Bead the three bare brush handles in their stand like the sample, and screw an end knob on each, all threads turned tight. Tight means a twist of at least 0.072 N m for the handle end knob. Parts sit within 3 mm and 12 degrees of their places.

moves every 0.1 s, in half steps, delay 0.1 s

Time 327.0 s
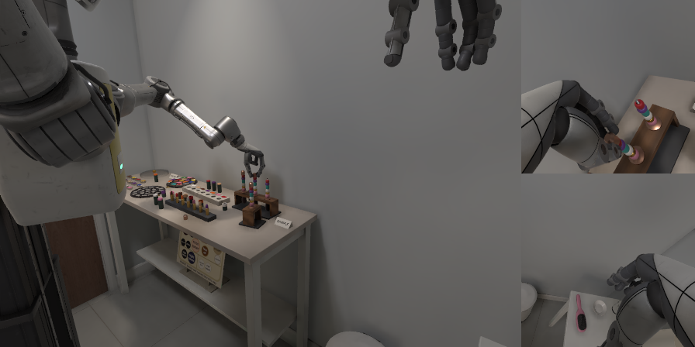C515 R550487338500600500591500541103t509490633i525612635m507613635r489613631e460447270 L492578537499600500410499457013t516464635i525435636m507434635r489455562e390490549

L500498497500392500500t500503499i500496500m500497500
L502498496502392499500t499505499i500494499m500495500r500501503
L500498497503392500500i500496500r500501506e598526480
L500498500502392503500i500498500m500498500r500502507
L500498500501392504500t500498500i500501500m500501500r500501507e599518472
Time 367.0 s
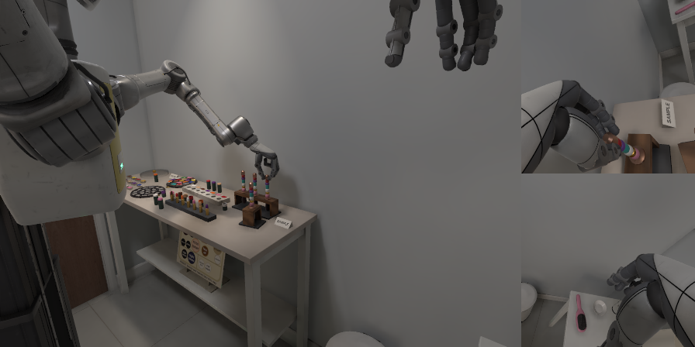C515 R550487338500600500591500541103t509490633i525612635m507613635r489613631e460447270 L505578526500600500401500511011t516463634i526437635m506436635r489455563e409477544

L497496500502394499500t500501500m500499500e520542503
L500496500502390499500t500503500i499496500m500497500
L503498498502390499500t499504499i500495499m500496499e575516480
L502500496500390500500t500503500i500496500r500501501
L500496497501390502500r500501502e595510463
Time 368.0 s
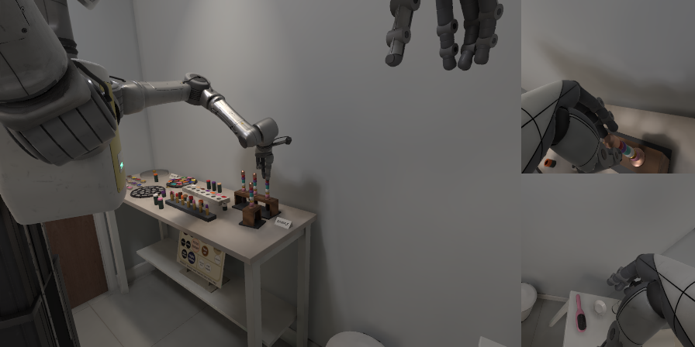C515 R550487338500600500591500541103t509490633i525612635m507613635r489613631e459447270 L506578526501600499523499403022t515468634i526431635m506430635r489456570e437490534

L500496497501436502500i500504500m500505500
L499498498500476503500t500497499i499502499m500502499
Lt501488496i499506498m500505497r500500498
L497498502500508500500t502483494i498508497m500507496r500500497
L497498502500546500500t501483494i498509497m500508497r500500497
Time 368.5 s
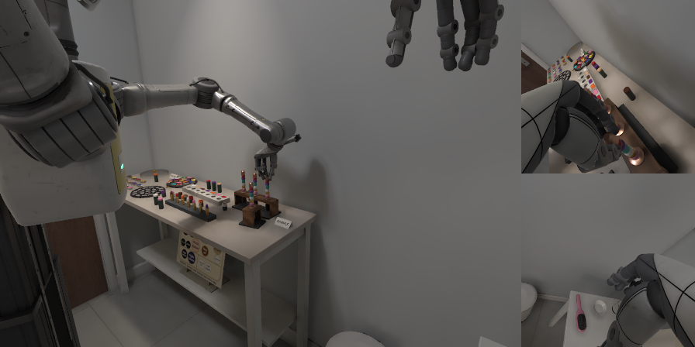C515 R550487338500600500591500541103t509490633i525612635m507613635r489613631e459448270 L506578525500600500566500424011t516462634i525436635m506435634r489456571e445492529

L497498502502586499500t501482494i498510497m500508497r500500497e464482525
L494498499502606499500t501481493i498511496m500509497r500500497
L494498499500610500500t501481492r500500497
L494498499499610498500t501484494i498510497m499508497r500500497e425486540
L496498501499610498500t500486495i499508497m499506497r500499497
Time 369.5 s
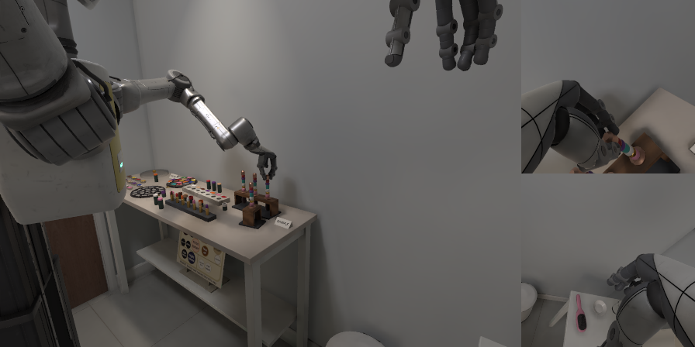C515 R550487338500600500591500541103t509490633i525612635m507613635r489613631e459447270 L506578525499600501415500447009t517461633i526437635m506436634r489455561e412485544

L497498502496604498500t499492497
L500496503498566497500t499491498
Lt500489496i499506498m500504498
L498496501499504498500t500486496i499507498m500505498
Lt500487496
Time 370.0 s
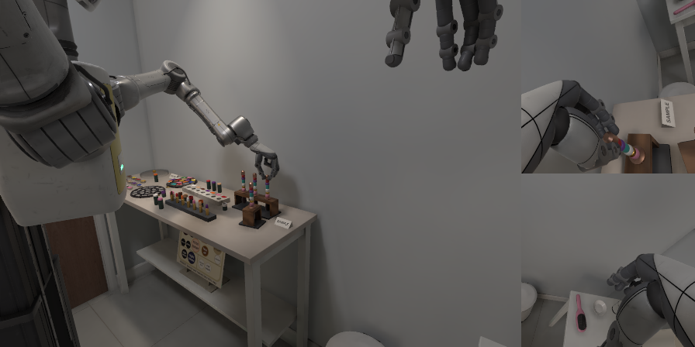C515 R550487338500600500591500541103t509490633i525612635m507613635r489613631e460448270 L505578526500600500401500514009t517461634i526437634m506436634r489453560e409477543

Lt499488496
Lt499490496m500504498
Lt499492497i498506498
Lt499493498m500503499
L499496496t499492498i499505499
Lt499491497
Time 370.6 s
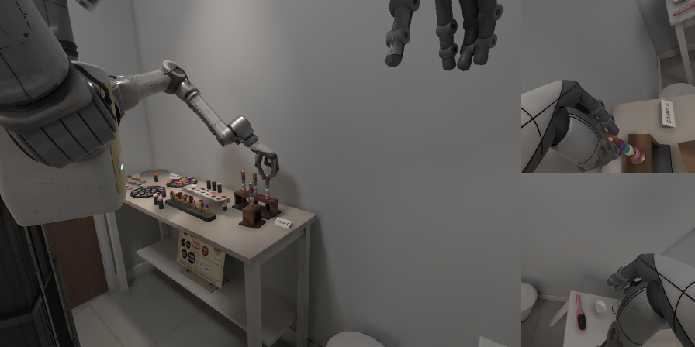C515 R550487338500600500591500541103t509490633i525612635m507613635r489613631e460448270 L505578526500600500401500514009t517462634i525437635m506436634r489453560e409477544

Lt499491497
L497498500t499493498m500502499
Lt498495498i499504498
Lt499497499i499502499m500501499
Lt500499500i500499500m500501500
L497500500501474502500t500499500m500499500e496518505
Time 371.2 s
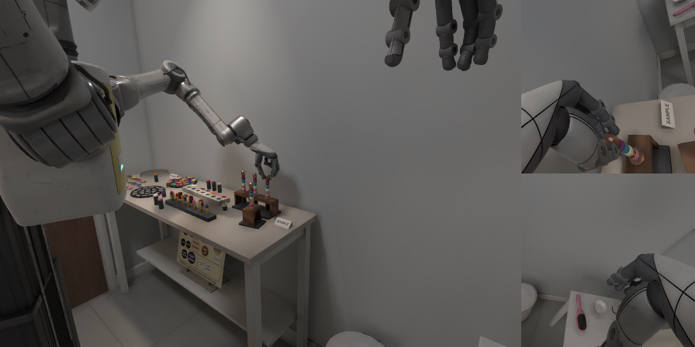C515 R550487338500600500591500541103t509490633i525612635m507613635r489613631e460448270 L505578525500600500401500514010t516462634i526437635m506436634r489453560e409477543

L498500497501432502500t500500499i500499500m500499500
L499498498500402500500t500501500i500499500m500499500e500548510
L498496501500392497500i500498500m500499500
L500498497502390499500t499504500i500495500m500495500e566522485
L500500497501390502500t499505500i500495500r500502505
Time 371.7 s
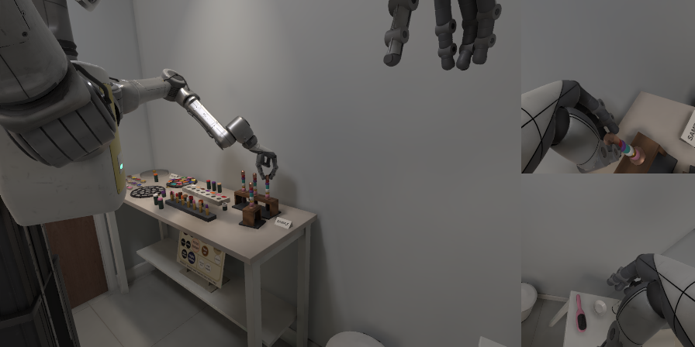C515 R550486338500600500591500541103t509490633i525612635m507613635r489613631e460448270 L505578525500600499411500454014t516464634i526434635m506434635r489453560e410485545

L500498497501390502500
L499500498501390502500r500501506e594512461
L499498498502390503500r500501506
L500496500502390503500r500501505
L499498498502390503500t500497500i500503500m501503500r500501504e582522452
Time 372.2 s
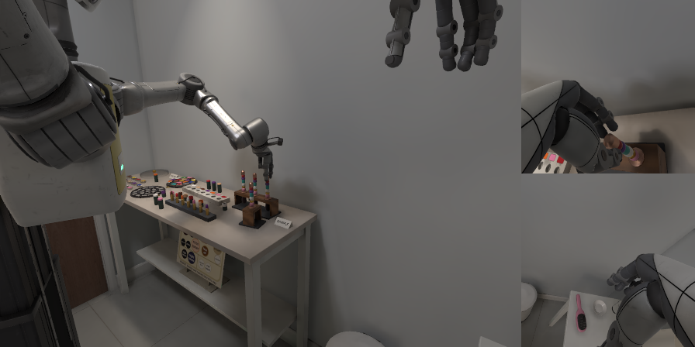C515 R550487338500600500591500541103t509490633i525612635m507613635r489613631e460448270 L506578525501600499492499400023t515469634i526429635m506429635r489455567e431489537

L499500498501390502500t501496500i500505500m501504500r500501502
L499500498501414502500m500504500
L497500500500458503500t501497500i500504500m500504500
Li499502500m500501500
Lt501486496i498507498m500506498r500500498
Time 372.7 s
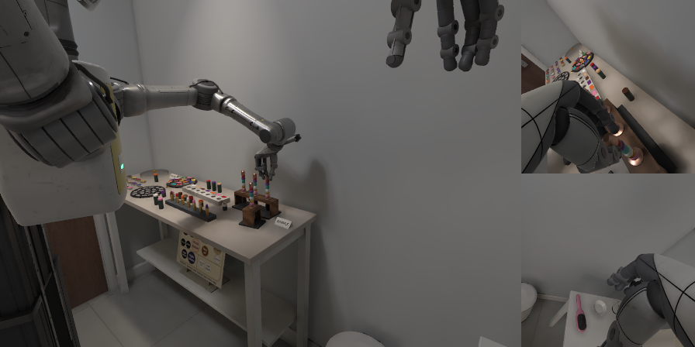C515 R550487338500600500591500541103t509490633i525612635m507613635r489613631e459448270 L506578525500600500565500424015t516465634i526434635m507434635r489457571e444494529

L497498500500524500500t503475490i498512495m499512494r500500497
L497498500500568500500t501483494i499508497m499509496r500500497e472480519
L496498501500598500500t500488496i499506498r500500497
L494498499500608500500t500487495i498507498r500500497
L493498500499610498500t501485494i498508497r500500497e426484541
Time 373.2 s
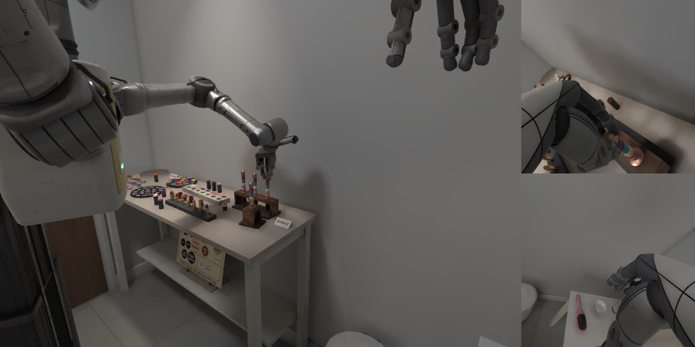C515 R550487338499600500591500541103t509490633i525612635m507613635r489613631e459448270 L506578525500600500529500404008t517461633i526437635m506436634r489457568e439491533

L494500502499610498500t501483494i498510497m500510496r500500497
L496500501499610498500t501483494r500499497e414486538
L496498501499612498500t500483494i499509497r500499497
L496498501499612498500t500484495i499508497m500508497r500499497e412488530
L494498502499610498500t500486495i499506497m500507497r500499498
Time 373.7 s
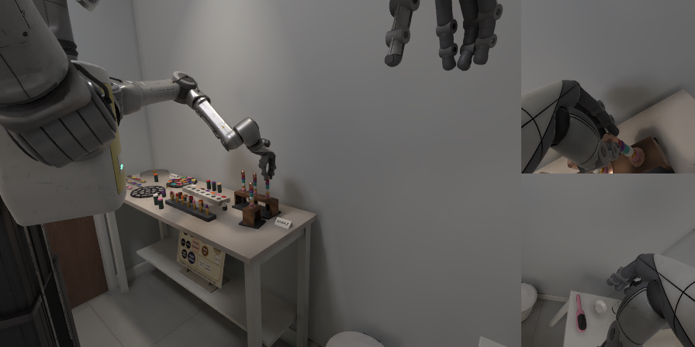C515 R550487338500600500591500541103t509490633i525612635m507613635r489613631e460448270 L506578525499600500435500424008t517461633i525438635m506436634r489456563e418487543

L494498502499610498500t500488496i499505498m500506497e452476509
L496500501497612500500t499490497i499504499m500505498r500498499
L497498502496586498500t500495498i499502499m500502499r500499500
L500496503498542497500t500500501i500501500m500500501r500501500
L500498500499486498500t500501500i500500499m500499500
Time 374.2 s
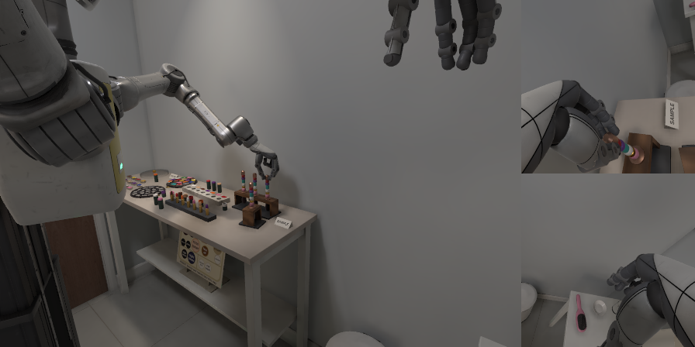C515 R550486338500600500591500541103t509490633i525612635m507613635r489613631e460448270 L505578525499600501400499509009t517462633i525437635m507436635r489454561e409478544

L497498500498432501500i500499500e483548513
L496498501500400500500t500500499m500499499
L498496501500392497500t500500499i500498501m500499500e533534497
L502498499502390499500t499503500i500496500m500496500
L503498498502390499500t499504500i500496500
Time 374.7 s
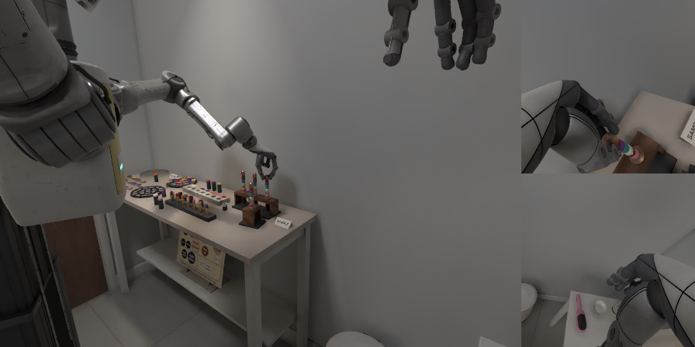C515 R550486338500600500591500541103t509490633i525612635m507613635r489613631e460448270 L505578525500600499411499454013t516464633i526436635m507434635r489455561e409486545

L502498496501390502500t500503500m500498500e596512467
L500498497501390502500t500501500i500499500
L499498498502388503500i500499500r500501504e594512456
Re502502503 L497500500502390503500t500501500i500499500m500499500r500501506
L500496497502390503500t500499501i500502501m500502501r500501510
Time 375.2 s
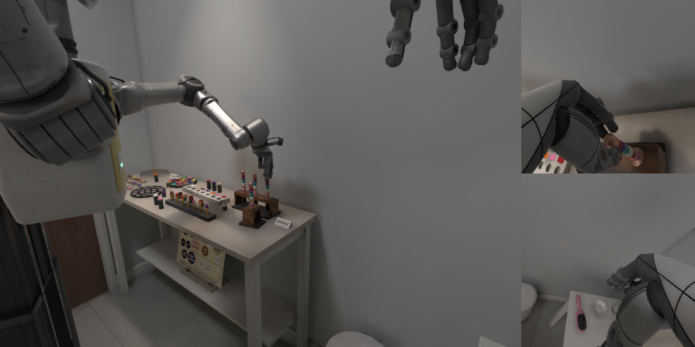C515 R550487338500600500591500541103t509490633i525612635m507613635r489613631e460448270 L506578525501600499493499400020t516467633i526432635m507431635r489456562e431491538

L502496499501390502500t500497501i500503501m500504501
L499500498501414502500i500504500
L499498498501458502500t500499500i500502500m500501500
L497498500t501493498i499505499m500504498r500500499
Lt501486496i499508498m500507497r500500497
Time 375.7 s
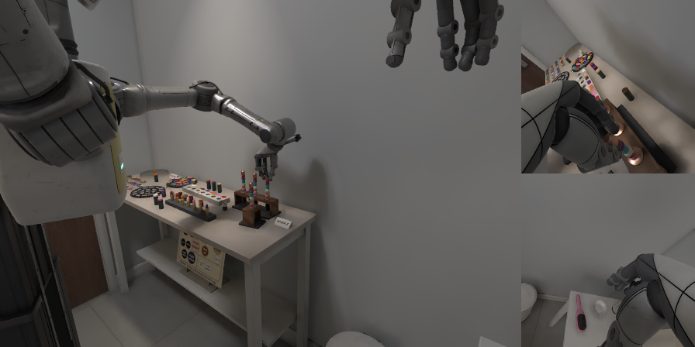C515 R550487338500600500591500541103t509490633i525612635m507613635r489613631e459447270 L506578525501600500565500424015t516465634i526435635m507434636r489457572e444495529

L496498501500524500500t502483494i499509497m500509496
L496498501500568500500t501485495r500500497e470482520
L496498501500598500500t501488496i499506498m499507497r500500497
L494498499500608500500t500489496r500500497
L496498501499610498500t500489497r500500497e428482540
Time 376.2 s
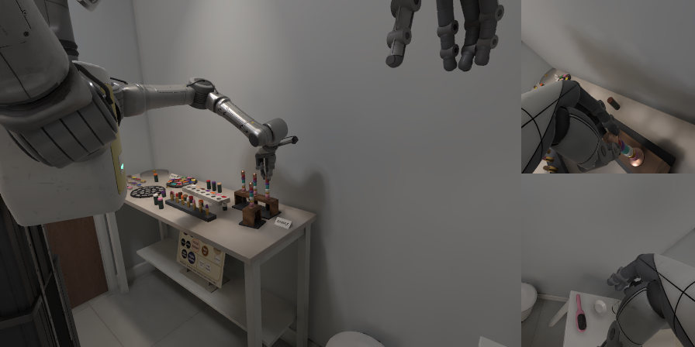C515 R550487338500600500591500541103t509490633i525612635m507613635r489613631e459447270 L506578525500600500529500404009t517462633i526438635m507435635r489457567e439492533

L496498501499610498500t500490497i499505498m500506498r500499497
L496498501499610498500t500491497r500499497e415484537
L496498501499610498500t500492498i499504499r500499497
L496498501499610498500t500493498i499503499m500504498
L494498502499612498500t500493498r500499498e425484520
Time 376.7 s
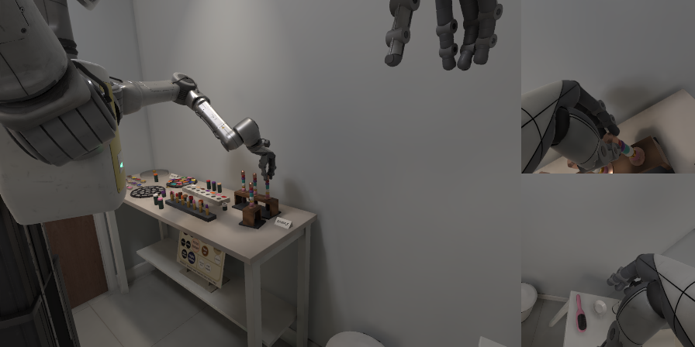C515 R550486338500600500591500541103t509490633i525612635m507613635r489613631e459447270 L506578525499600500435500424009t516462634i526438635m507436635r489456563e418488543

L495498504499612498500t500494498i499502499m500503499
L497498502497610500500t500494498r500498499e486452495
L500496503496586498500t500494498
L500496503498542497500t500492498i499504499m500505498
L498496501t500490497
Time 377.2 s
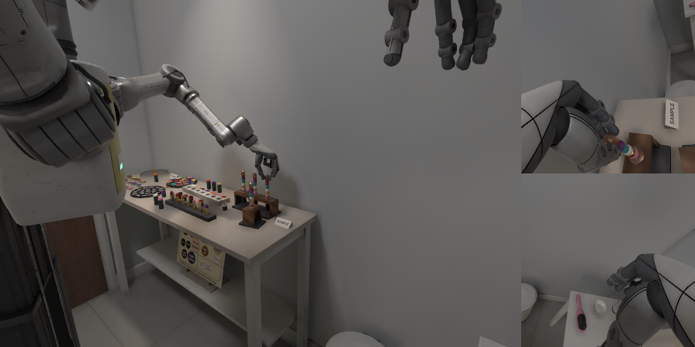C515 R550486338500600500591500541103t509490633i525612635m507613635r489613631e459447270 L505578525499600501400499509010t516463634i525437635m507435635r489454560e409479544

Lt500492498
Lt500494498i500503499m500504498
Lt500495499m500503499
Lt499495499i500502500r500501501
Lt500496499i500501500m500502499
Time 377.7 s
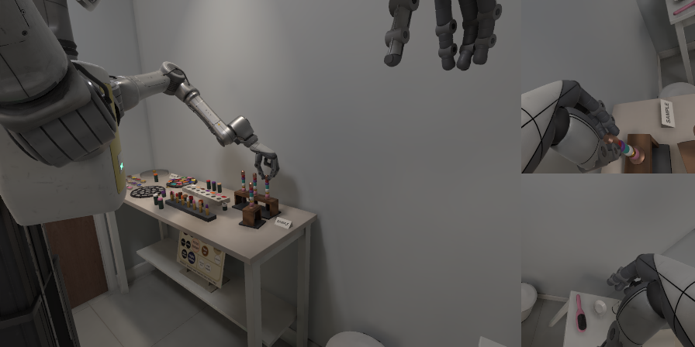C515 R550486338500600500591500541103t509490633i525612635m507613635r489613631e459447270 L505578526500600500401500513010t516463634i526438635m507436635r489453560e409478544

Lt500498500m500501500r499500500
L499498498500492500500t500500499i500500499m500500499r500499499
L498500497498454501500t500501500i500499500m500499500
L497500500500414500500e490556513
L498498501502394499500t500501500i500498500m500499500
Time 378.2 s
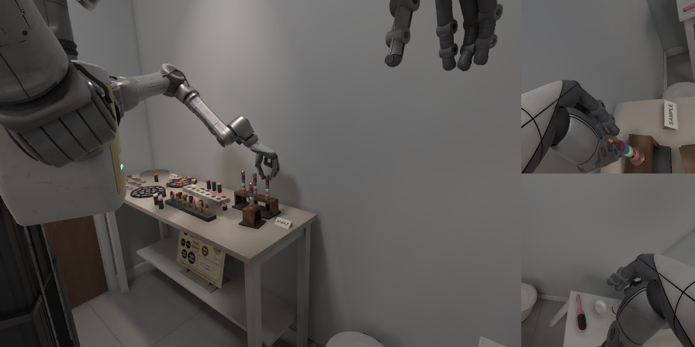C515 R550487338500600500591500541103t509490633i525612635m507613635r489613631e459447270 L506578525499600500400499500013t516464634i526437635m507434635r489453560e407482545

L502496499502390499500t500503500i500497500m500497500
L500498497500390500500t499504500i500496500m500496500e575522480
L499498496501390502500
L500498497503390500500t500501500i500497500r500501503e598514463
L499500498503390500500t500501500r500501505
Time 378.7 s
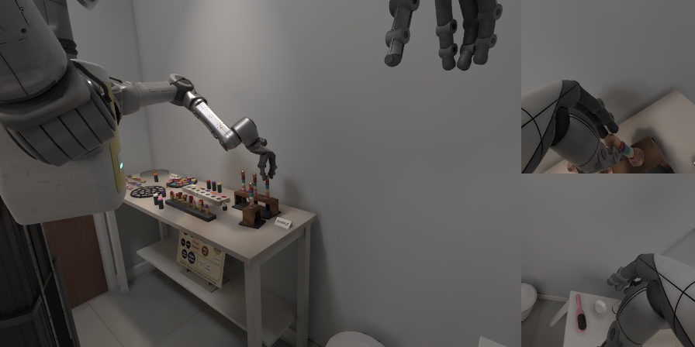C515 R550487338500600500591500541103t509490633i525612635m507613635r489613631e459447270 L506578525500600498445499416021t515468634i526433635m507430635r489453560e419490543

L499498498502390503500i500498500r500501506e593520454
L497498500501390504500t500498500i500502500m500502500r500502508
L499498498501390504500t501495500i500505500m500505500e573520454
Re504500502 L499500498501398502500m500505500
L499498498501436502500t500498500i500501500m500501500
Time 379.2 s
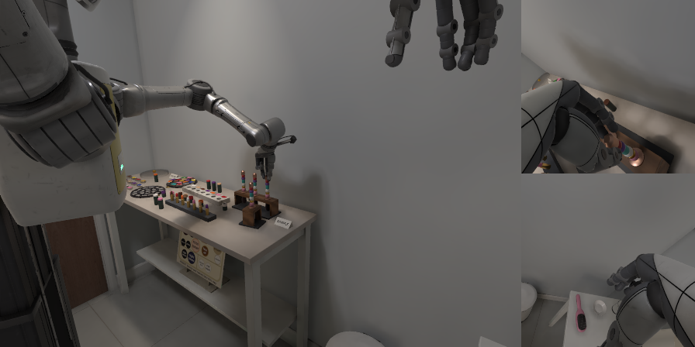C515 R550487338500600500591500541103t509490633i525612635m507613635r489613631e459448270 L506578525501600499542499409018t516467634i526433635m507432635r490456570e440495533

Lt501493498i499504499m500504498
Lt501484494i498507497m499508496r500500497
L496498501500508500500t502478492i498511496m499512495
L497498500500546500500t502480492r500500497
L497498500500586500500t501486495i499506498m500509496r500500497
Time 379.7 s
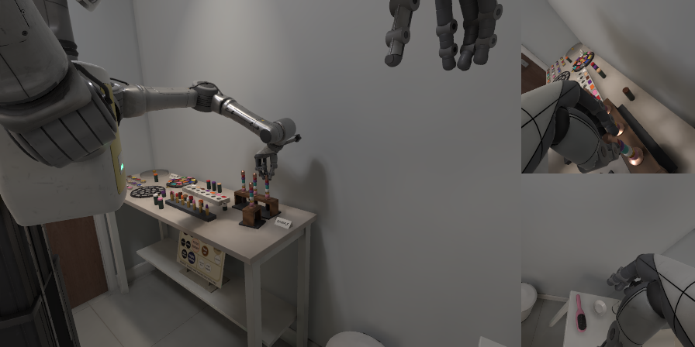C515 R550486338500600500591500541103t509490633i525612635m507613635r489613631e459447270 L506578525500600500564500423009t517461633i525438634m507435635r489456568e444496530

L496498501500604500500t500486495m500510496r500500497
L493498500500608500500t500485494i499505498m500511495r500500497e430478541
L493498500499610498500t501483494i499506498r500499497
L496498501499610498500t501483494m499512495r500499497e415482540
L496498501499610498500t500484494r500499497
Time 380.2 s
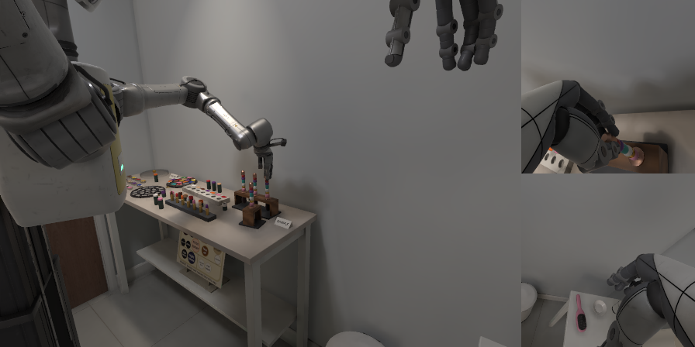C515 R550487338500600500591500541103t509490633i525612635m507613635r489613631e459448271 L506578525499600500480500402007t517460633i525439634m507435635r489456564e429491539

L496498501499610498500t500485495m499511496
L496498501498612497500t500487496i499505499m500510496r499499498e420484523
L495498504498612497500t499488496i499504499
L495498504497610500500t499489497i499503499m501508497r500499499
L497498502497602500500t499493498i500502499m500506498e504444489
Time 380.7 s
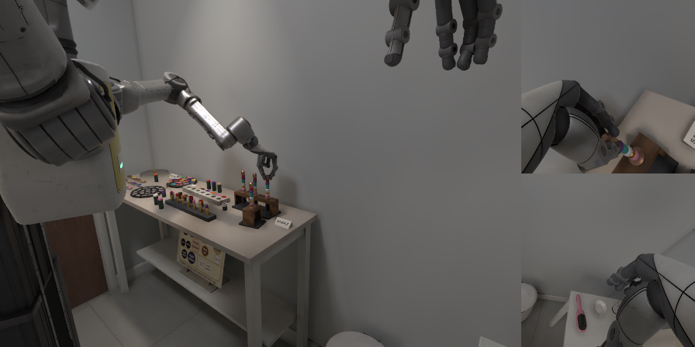C515 R550486338500600500591500541103t509490633i525612635m507613635r489613631e459447270 L506578525499600501406499466007t517460633i525439634m506435635r489454560e408487546

L500496503498564497500t500497499i500501500m500502499
L500496503498514497500t500500499i500499500m499500500r500501500
L497498500498458501500m500499500e489534508
L497498500500414500500t500501500i500499500
L498498501500394497500i500498500m500499499e514550505
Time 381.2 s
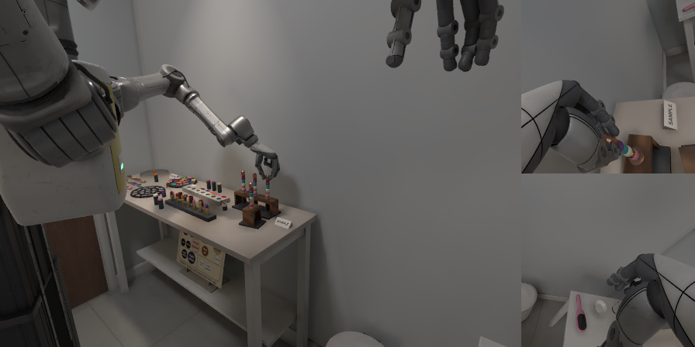C515 R550487338500600500591500541103t509490633i525612635m507613635r489613631e459447270 L506578525499600500400499500010t517462633i525438634m506433636r489454560e407482545

L500498500500390497500t500502500i500496500m500498499
L500498497502390499500t499503500i500496500m500496500
L502498496501388502500e594514471
L500498497501388502500i500497500m500499500r500500502
L502496499502390503500
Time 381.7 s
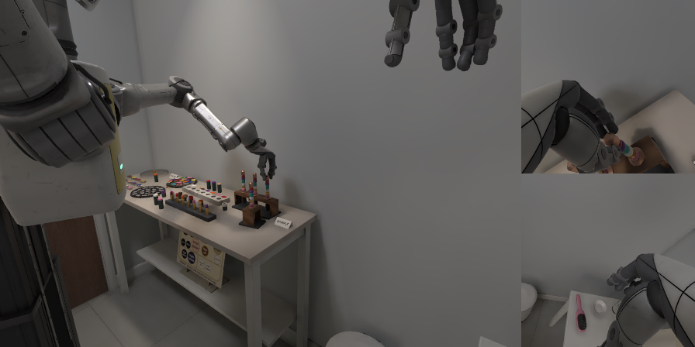C515 R550487338500600500591500541103t509490633i525612635m507613635r489613631e459447270 L506578525501600498445499417018t516466633i525434634m506429635r489455560e418491543

L499500498502390503500r500500502e590518456
L499498498501390502500t500501501i500499501m501501500r500502510
L499496498501390502500t500498501i500501501m501504500
L499496498501396504500i500502501m501504500e564524459
L499500498501436504500t501496500i500504500m500505500
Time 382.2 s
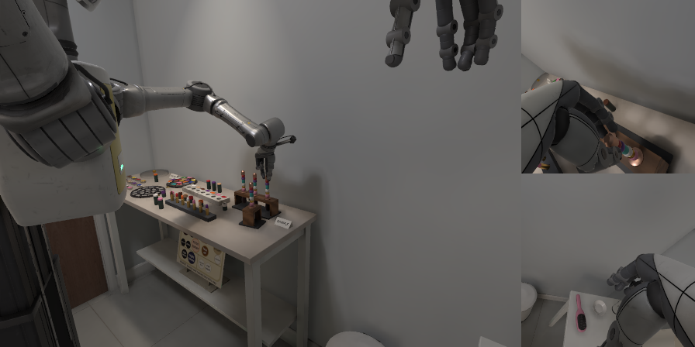C515 R550487338500600500591500541103t509490633i525612635m507613635r489613631e459447270 L506578525502600499541499409019t516467634i525432635m507431635r489457569e439496533

L497500500501476502500t500496499i500502500m500502500
L496498501t501487496i499506498m499506498r500500497
L496496501500508500500t502481493i499508497m499508496
L497498500500546500500t501484494r500500497
L498498501500586500500t501486495m500508496r500500497e464482525
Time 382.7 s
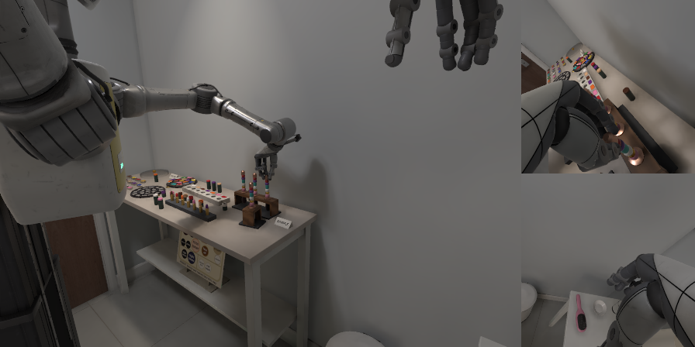C515 R550487338500600500591500541103t509490633i525612635m507613635r489613631e459447270 L506578525500600500564500423010t517461633i525436635m506434635r489457569e443498530

Re507504502 L496498501500606500500t500489497i499505499m500508497r500500497
L493498500499610498500t500486495i499506498m500509496r500500497e434476538
L493498500499610498500t501484495i499507498m500510496r500499497
L496498501499610498500t500485495i499506498r500499497
L496500501499610498500t500487495i499505498m500509496r500499497e411488535
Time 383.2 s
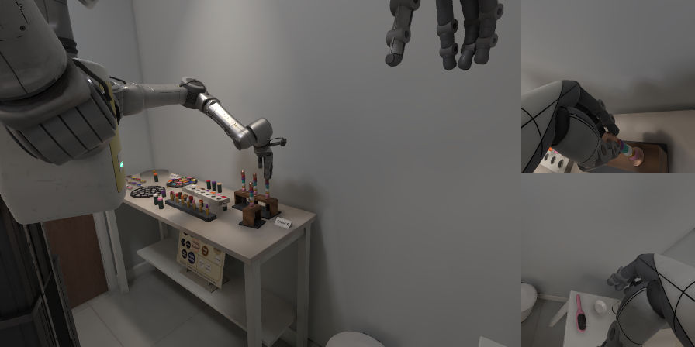C515 R550486338500600500591500541103t509490633i525612635m507613635r489613631e459446270 L506578525500600500479500402008t517460633i526437635m506434635r489456565e428492539

L496498501499610498500t500489496i499504498m500507497r500499497
L496498501499612498500t499491497i499503499m500506498e421482522
L495498504498610497500t499491497m500507497r500499499
L495498504498610497500t499490497r500498499
L497498502499604498500t499491497e504442489
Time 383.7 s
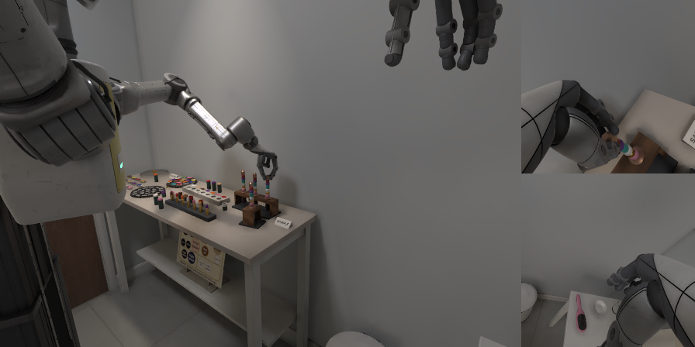C515 R550486338500600500591500541103t509490633i525612635m507613635r489613631e459447270 L506578525499600500406499465009t517460633i526437635m507434635r489455561e408488546

L500496503498566497500t499491497
L501494504498524497500t499490497
Lt499491497
Lt499491497
Lt499491497
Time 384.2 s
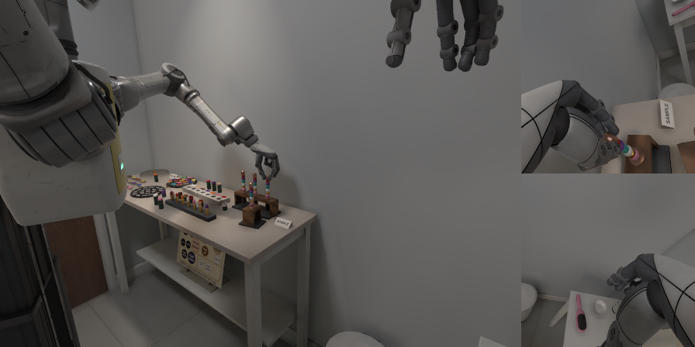C515 R550487338500600500591500541103t509490633i525612635m507613635r489613631e459447270 L506578525500600500401500514009t517461634i526437635m507434635r489453560e408479544

Lt499491497
Lt499491497i499503499
Lt499495498i499502499m500504498
L499498498500498500500t500499500i500501500m500501500
L499500498501482502500t500501500i500499500m500499500
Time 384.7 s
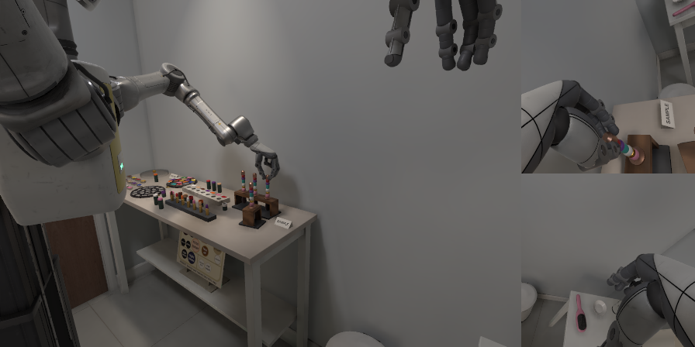C515 R550487338500600500591500541103t509490633i525612635m507613635r489613631e459447270 L506578525500600500401500514009t517461633i525437635m507434635r489453560e408479544

L496500498501442502500
L497498500500406500500t500501500i500498500m500499500e497560510
L498496501500392497500m500499500
L500498497500390497500t500503500i500496500m500496500e559530488
L502500496502390499500
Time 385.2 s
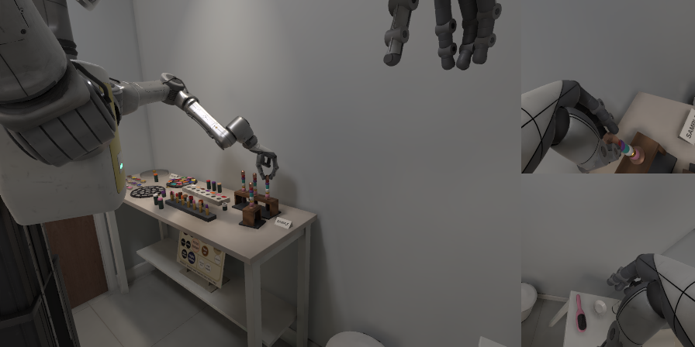C515 R550486338500600500591500541103t509490633i525612635m507613635r489613631e459447270 L506578525500600499410499457014t516463634i526434635m507432635r489453560e408489546

L502498496503390500500m500498500
L500498497502390503500m500501500e599518462
L499498498502390503500
L499498498501390502500i500501500e589516455
Re504498502 L499498498501390502500t500499501i500500501m500502500r500504511
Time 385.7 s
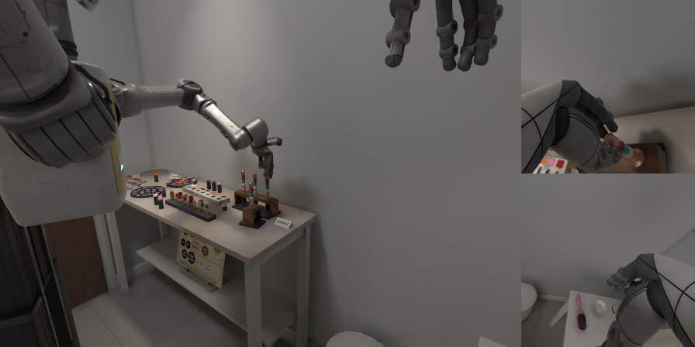C515 R550487338500600500591500541103t509490633i525612635m507613635r489613631e459448270 L506578525501600499488499401019t516466634i525431635m507430635r489453560e429495539

L499498498500390503500t500497501i500503501m500505500
L499496498500408503500i500504500e560508459
L496502498500450503500t500497499i500502499m500501499r500500503
Lt501490497i499504499m500504499r500499499e519488485
L497498500501498502500t501485495i499506498m500506497r500500497
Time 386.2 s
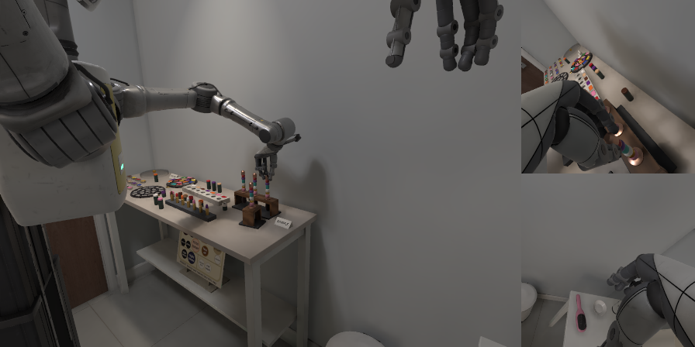C515 R550487338500600500591500541103t509490633i525612635m507613635r489613631e459447271 L506578525501600500565499424013t516464635i525435635m507434635r489457571e443497530

L497496500500516500500t501484495i499508498m500508497
L496498501500558500500t501485495r500500497
L497498502500594500500t501487496r500500497
L496498501500608500500t500490497i499506498m499505498r500500497
L494498499499610498500t500492497i499505498r500499497
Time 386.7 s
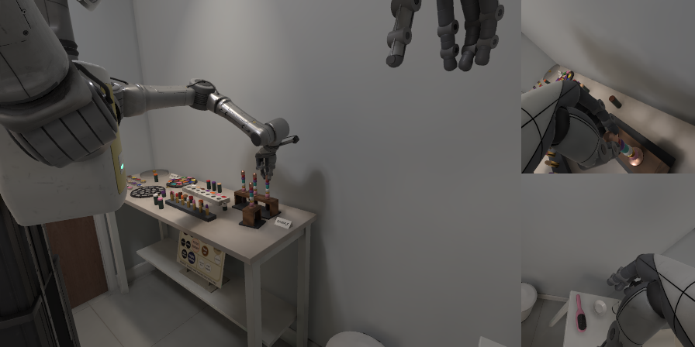C515 R550487338500600500591500541103t509490633i525612635m507613635r489613631e459447270 L507578525500600500533500406009t517460634i526436635m507435635r489456567e439494533

L493498500499610498500t500493498i499503499m500503499r500499497
L494500502499612498500t500494498r500499497
L496498501499612498500t500494498m500504499r500499497e408486535
L496498501499610498500t499494498
L496498501499610498500t499494498r500499499e429480519
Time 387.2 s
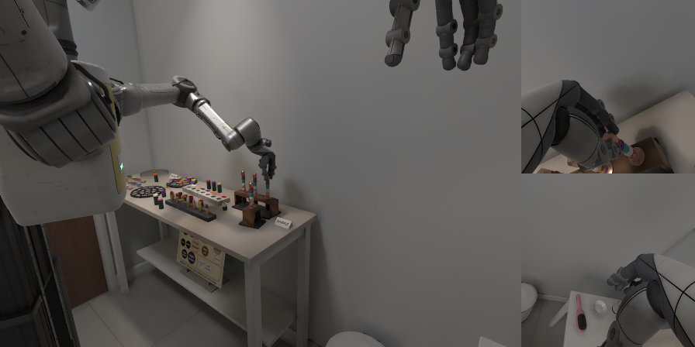C515 R550487338500600500591500541103t509490633i525612635m507613635r489613631e459447270 L506578525499600500438499422010t517461634i525436635m507435635r489455562e418490543

L497498502499610498500t499494498m500503498r500498499
L496498501496612498500t499494498
L497498502498594497500t500497499i500502499m500502499r500499500e509444488
L501494504499550496500t500499500i500501500m500500501r500501501
L501496502499498498500t500501500i500499500m500499501
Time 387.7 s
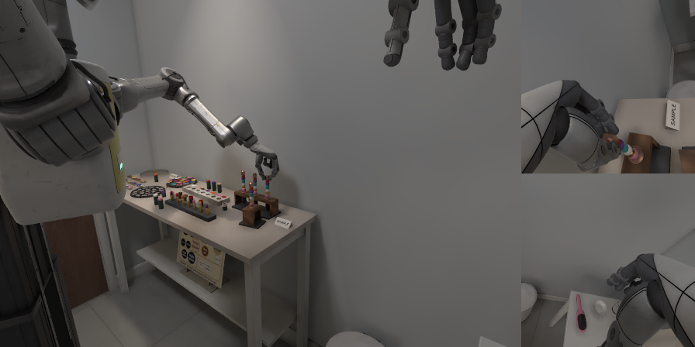C515 R550486338500600500591500541103t509490633i525612635m507613635r489613631e459447270 L505579525499600500400499507010t517461634i525436635m506435634r489453560e408481545

L499498498498444501500i500499500
L494498499500406500500t500501500i500498500m500499500
L496496501500390497500t500501500m500499500e523546500
L502496499500388497500t499503500i500496500m500496500
L503498498502390499500
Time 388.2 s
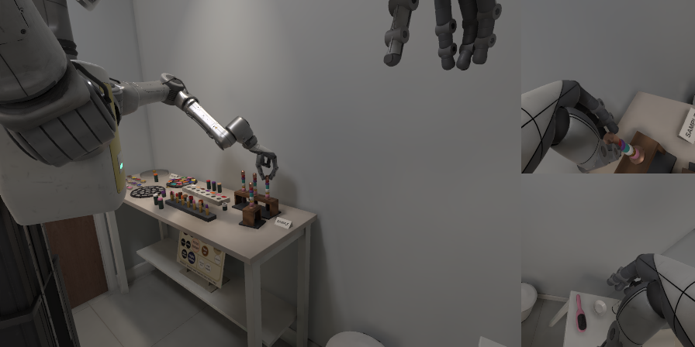C515 R550486338500600500591500541103t509490633i525612635m507613635r489613631e459447270 L505578525500600499410499457014t516464634i526434635m506434636r489454561e408489546

L502498496501390502500e594516471
Re504496499 L500500497501390502500i499500500
L499498498502390503500i500501500e597514459
Re506508501 L497500500502390503500
L500496497502390503500t500498500m501503499r500502510e583522454
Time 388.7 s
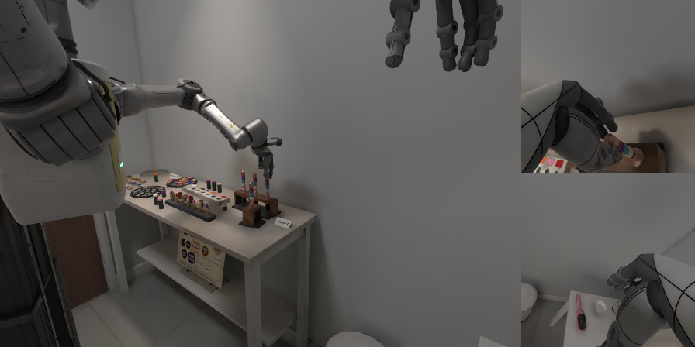C515 R550487338499600500591500541103t509490633i525612635m507613635r489613631e459446270 L506578525501600499488499401020t516467634i525431635m506430636r489454561e429494539

L499500498501390502500t501496500i500503500m501506499
Re504498502 L500496497501406502500m500505500e563504457
Re502504503 L496500498500448503500t500498500i500504500m500503500e543488470
Lt501492498m500503499
Lt502482493i499507497m500508496r500500497
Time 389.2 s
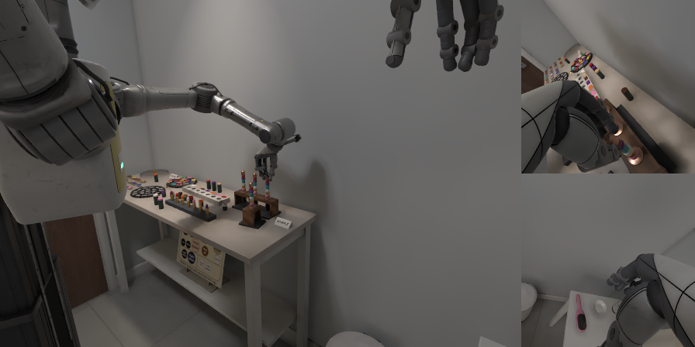C515 R550487338500600500591500541103t509490633i525612635m507613635r489613631e459446271 L506578525501600500565499424013t516464634i526434635m507434635r489456571e444496530

L498498501500518500500t501484494i499505497m499507496
L498498501500558500500t501488496i499506498m499507497r500500497e478484514
L496498501500592500500t500488496i499507498m499508497r500500497
L494498499500608500500t501483494i498509497m500510496r500500497
L494498499499610498500t501481493i498510497m500511496r500500497
